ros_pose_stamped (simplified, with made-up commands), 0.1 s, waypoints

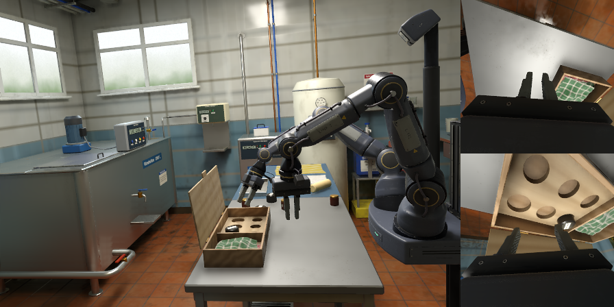R 682 -173 976, 45 34 -82, -55 83 4, 66. L 473 258 1052, 2 -10 -100, 98 19 0, 18. Base. Camera 468 1398 1433, 16 -98 -15, -99 -15 -8
right_pose: {position: {x: 0.6816, y: -0.1731, z: 0.9763}, orientation: {x: -0.271, y: 0.916, z: 0.105, w: 0.277}}
right_gripper: {position: 0.0656}
left_pose: {position: {x: 0.4729, y: 0.2580, z: 1.0519}, orientation: {x: 0.636, y: 0.770, z: -0.032, w: 0.037}}
left_gripper: {position: 0.0176}
base: {forward: 0.0000, left: 0.0000, turn_left: 0.000}

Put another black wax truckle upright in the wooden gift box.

right_pose: {position: {x: 0.6674, y: -0.2275, z: 0.9717}, orientation: {x: -0.219, y: 0.935, z: 0.087, w: 0.264}}
left_pose: {position: {x: 0.4732, y: 0.2586, z: 1.0517}, orientation: {x: 0.636, y: 0.770, z: -0.032, w: 0.037}}
base: {forward: -0.0001, left: 0.0001, turn_left: 0.000}
